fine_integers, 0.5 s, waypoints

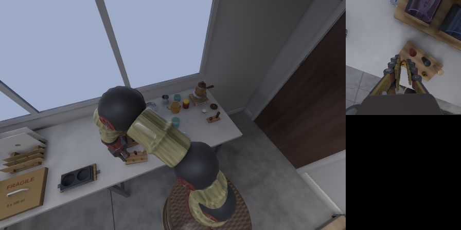R 467 314 914, 0 0 -100, 40 -91 0, 14. Base. Camera 45 167 1807, 55 -25 -80, -41 -91 1
46668,31415,91419,30714,6471,32,1359,0,0,0

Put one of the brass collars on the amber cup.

50787,25085,95515,31084,4180,-119,886,2,4,0
